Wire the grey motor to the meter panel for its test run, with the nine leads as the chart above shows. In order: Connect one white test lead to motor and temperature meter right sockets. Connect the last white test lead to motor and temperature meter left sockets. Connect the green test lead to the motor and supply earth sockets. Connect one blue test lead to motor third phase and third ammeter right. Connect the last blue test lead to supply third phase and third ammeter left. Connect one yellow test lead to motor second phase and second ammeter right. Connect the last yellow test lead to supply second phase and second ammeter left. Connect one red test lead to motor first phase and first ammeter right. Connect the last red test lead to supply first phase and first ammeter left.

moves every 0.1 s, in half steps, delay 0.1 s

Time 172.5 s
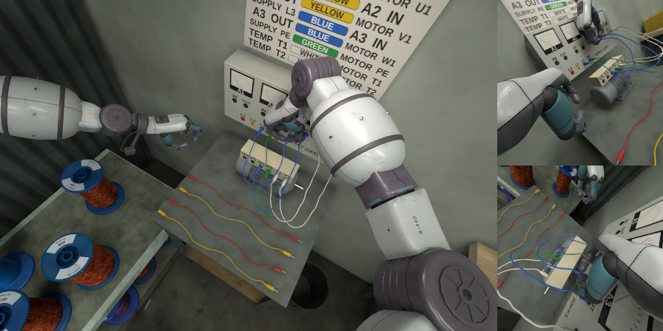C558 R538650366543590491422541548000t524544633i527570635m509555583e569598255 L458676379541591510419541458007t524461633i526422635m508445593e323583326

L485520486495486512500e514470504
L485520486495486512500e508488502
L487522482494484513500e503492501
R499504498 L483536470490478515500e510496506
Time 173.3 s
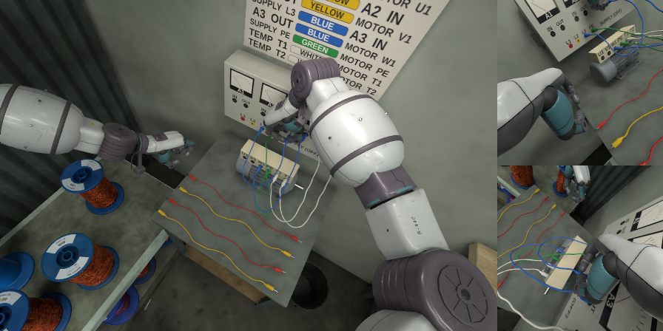C558 R538650366543590492422541548000t524544633i527570635m509555583e569597255 L450689370520598509430521431007t524461633i526422635m508445593e327577328

Rt500503499i500497499 L482542464490472519500e511536512
Rt500502499i500497499 L485536469491476517500e513536511
Rm500500501 L488538475494482513500e513536511
Rm500500502 L494526485496488509500e511528507
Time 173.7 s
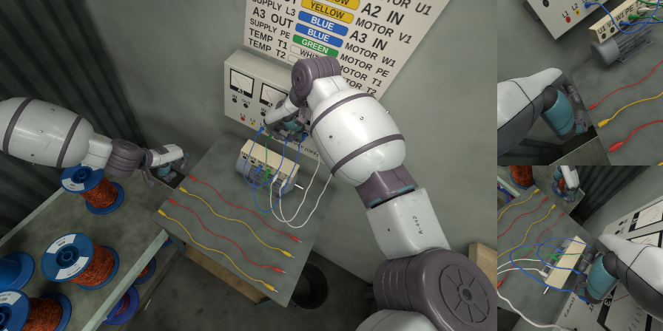C558 R538650365543590491422541547000t524544633i527570635m509555581e569598255 L445699361505600503444506417007t524461633i526422635m508445593e330584330

L497520490499492505500e505522504
L500510496e500520500
L501506497500500500500e495514499
hold
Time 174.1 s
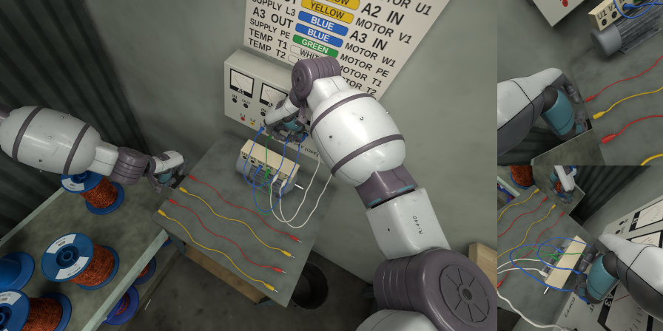C558 R539650366543590492422541548000t524544633i527570635m509555583e569597255 L444703359501600502450502413007t524461633i526422635m508445593e331590331

hold
hold
hold
R502500503
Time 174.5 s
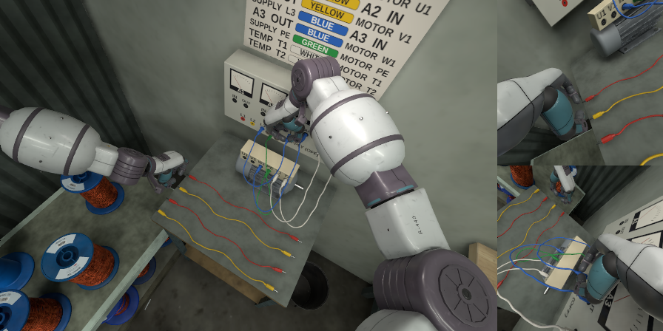C558 R538650366543590492422541548000t524544633i527570635m509555583e569598255 L444703359501600502450502414007t524461633i526422635m508445593e330590331

R504498507499502498500
R503498510
R504500511
R506500510
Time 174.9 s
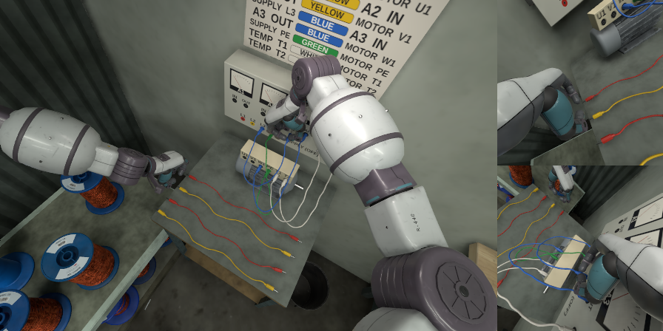C558 R539650367543590491423542548000t524544633i527570635m509555583e568597256 L444703359501600502450502414007t524461633i526422635m508445593e330590331

R506500510
R505500509 L500500500
R504500507
hold
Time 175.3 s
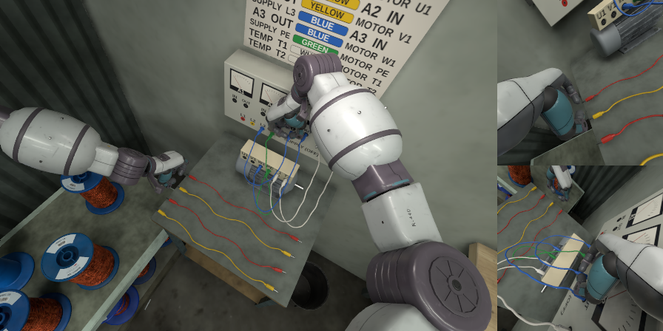C558 R540650369543590491423542548000t524544633i527570635m509555583e567597258 L444703359501600502450502414007t524461633i526422635m508445593e330590331

Rt500503499i501496498
Ri501497498
hold
hold
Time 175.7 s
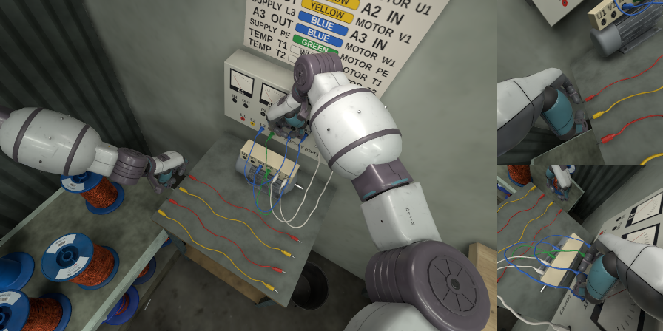C558 R541650369543590491423542548000t525544633i527570635m509555583e567597258 L444703359501600502450502414007t524461633i526422635m508445593e330591331

hold
hold
R498498501505498497500i500496498m500500501
R497496502509496495500t500506498i501494497m500499500
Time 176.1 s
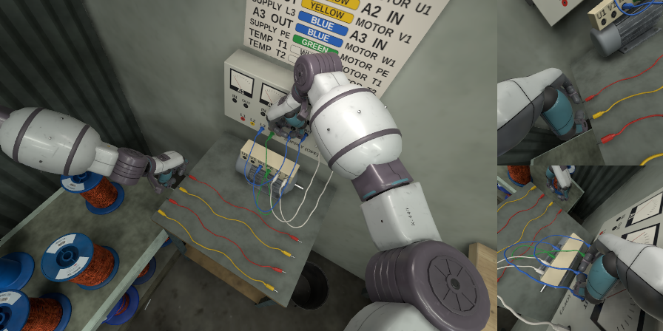C558 R541650369543590491423542548000t525544633i528570635m509555583e567597258 L444703359501600502450502414007t524461633i526422635m508445593e330591331

R497494502512494493500t500507497i501493496m500500498e513490486
R495492503512494493500m500500497
R495492503509494495500m500501497
R499498505505496497500t501509495i502491495m500501498
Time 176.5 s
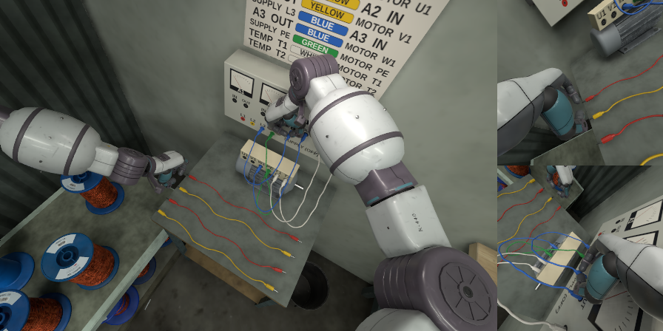C558 R540648370548588500423542548000t525544634i527570635m509555582e569596256 L444703359501600502450502414007t524461633i526422635m508445593e330590331

R501498506t500509496i501492496m500501498
R502498508t500510495i502491495
R505498509t500512494i502489494
R505500509t500514493i503488493
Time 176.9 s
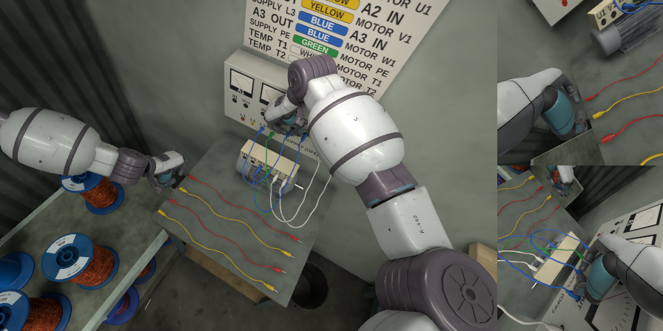C558 R540648371549587502423542548000t526543634i527570635m509556579e569596255 L444703359501600502450502414007t524461633i526422635m508445593e330590331

Rt500515492i503487492
Rt500517491i503485491
hold
Ri502486491
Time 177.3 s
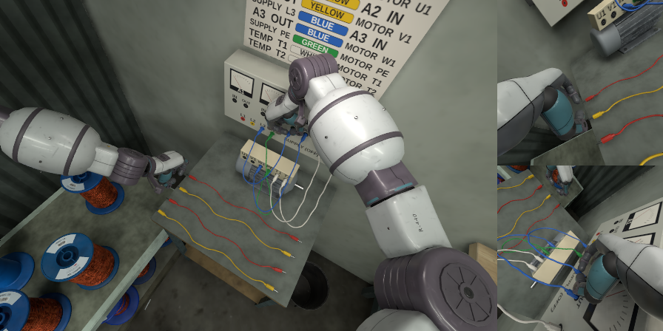C558 R540648372549587503423542548000t526543634i528569635m508556579e569596256 L444703359501600502450502414007t524461633i526422635m508445593e330590331

hold
hold
hold
Rt500510495i502491495
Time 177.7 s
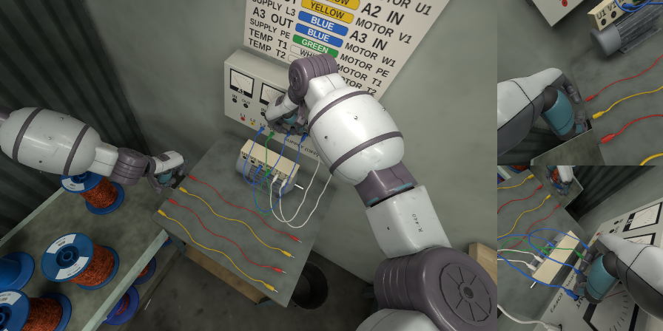C558 R540648372549587503423542548000t526543634i528569635m508556579e569596256 L444703359501600502450502414007t524461633i526422635m508445593e330590331

R498500501t500502499i500498499
Rt500499500i499500500
R499500498i499501500
R499502494t500499500i500502500
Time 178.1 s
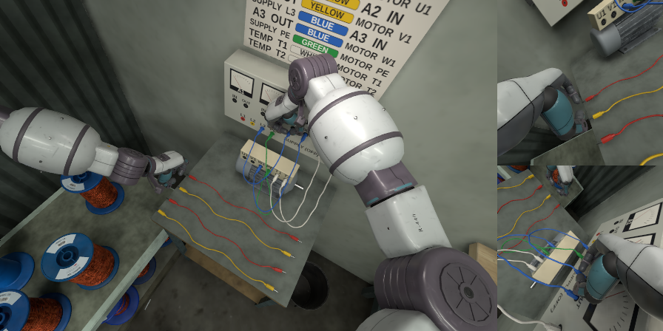C558 R540648372549587503423542548000t526543635i527569635m508556579e569596256 L444703359501600502450502414007t524461633i526422635m508445593e330590331

R499504489498500501500t500498500
R498506488497498502500t500496500i500504500
R498504488
R498504488497498499500t500499500m500499503
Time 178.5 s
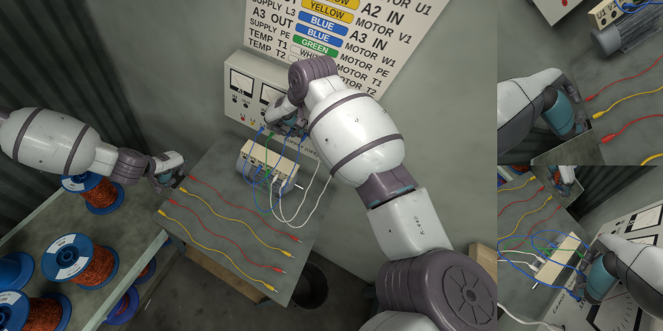C558 R540649370548588502422542547003t525540635i527572635m509556579e570597255 L444703359501600502450502414007t524461633i526422635m508445593e330590331

R500504491497498499500t499501499m500498508
R500502496t499502499i499501500m500498509
Rt499502499m500500509
hold
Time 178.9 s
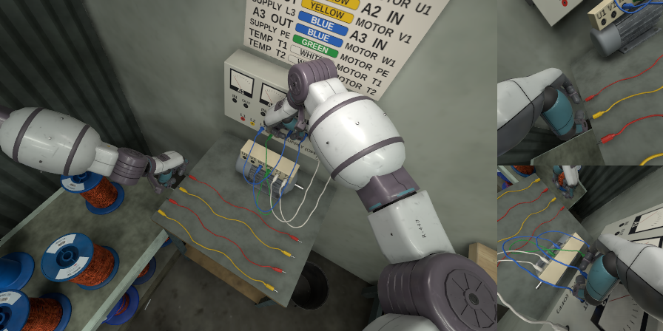C558 R540650368548587502422543546004t525540634i527574635m509554586e571597254 L444703359501600502450502414007t524461633i526422635m508445593e330590331

Rm500500503
Rt500502500i500498500m500500502
Rt500505500i501495500m500500502
R501500502i501495500
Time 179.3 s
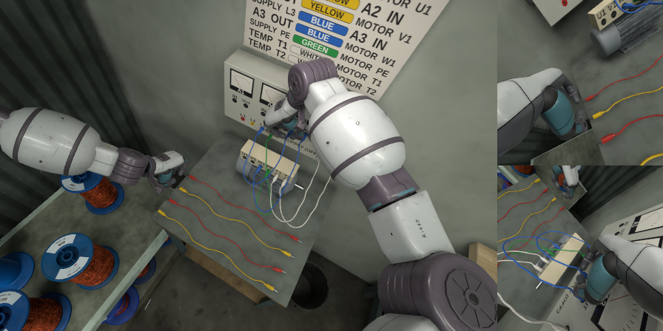C558 R540649368548588501422543546002t524542633i527574636m509554592e571597254 L444703359501600502450502414007t524461633i526422635m508445593e330590331

Rt500504500i501495500
Rt500499499i500499499
Rt500506497i501493497m500500498
Rt501512494i502488493m500499496
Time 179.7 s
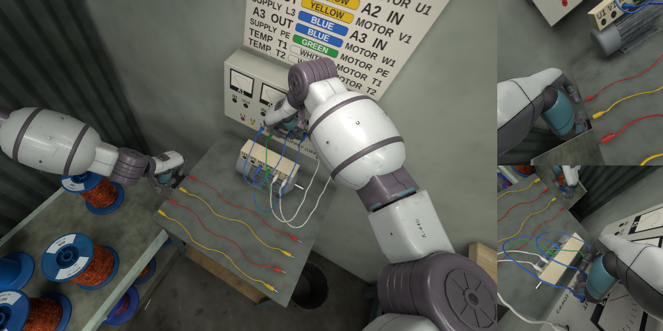C558 R540649368548587501422543546000t524544633i527570636m509554593e571597254 L444703359501600502450502414007t524461633i526422635m508445593e330590331

R501500502t502516492i503485491
R502502503i503486492m500500496
R502504508m500500496
R505504513m500500496
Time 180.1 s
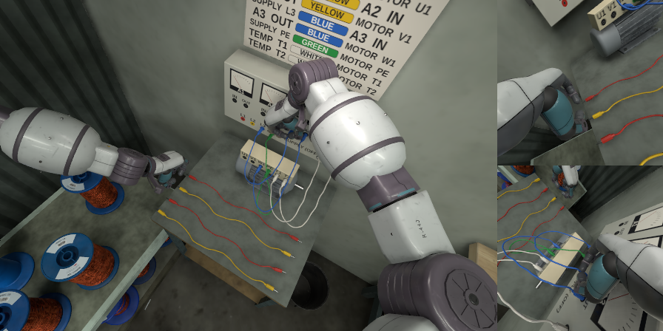C558 R540650368548587502422542546000t525547632i528568635m509554588e571597254 L444703359501600502450502414007t524461633i526422635m508445593e330590331

R507504517m500500496
R510504517m500500496
R511506519
R512508521m500500497
